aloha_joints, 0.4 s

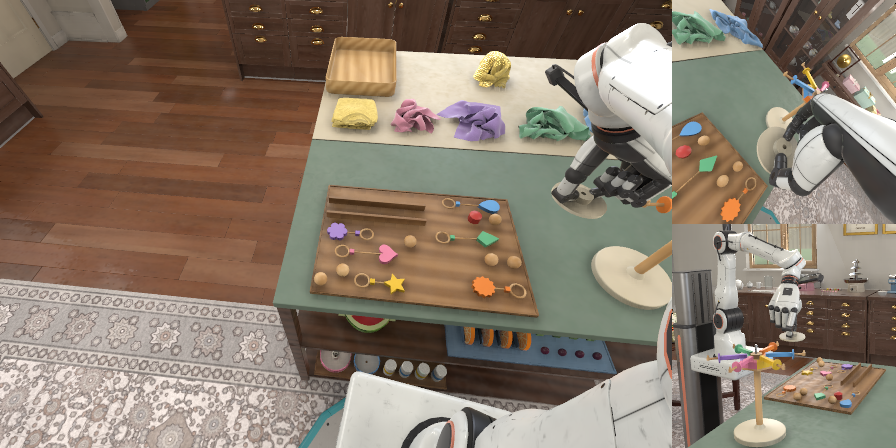R joints 9 -3 110 -54 70 51, 538 -174 1046, -7 2 -100, 41 -91 -5, 16, tips 25 39 154, 25 88 157, 9 64 89, -14 60 80, -31 59 73. Torso joints 449. Base. Camera 14 175 1513, 60 15 -79, 25 -97 0
[0.161, -0.048, 1.922, -0.942, 1.214, 0.891, 0.11, 0.025, 0.039, 0.154, 0.025, 0.088, 0.157, 0.009, 0.064, 0.089, -0.014, 0.060, 0.080, -0.031, 0.059, 0.073, 0.449, 0.000, 0.000, 0.000]

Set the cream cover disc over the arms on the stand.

[0.363, 0.002, 1.743, -0.777, 1.110, 0.513, 0.00, 0.025, 0.053, 0.149, 0.027, 0.073, 0.149, 0.009, 0.063, 0.089, -0.015, 0.061, 0.079, -0.030, 0.059, 0.073, 0.449, 0.000, 0.000, 0.000]
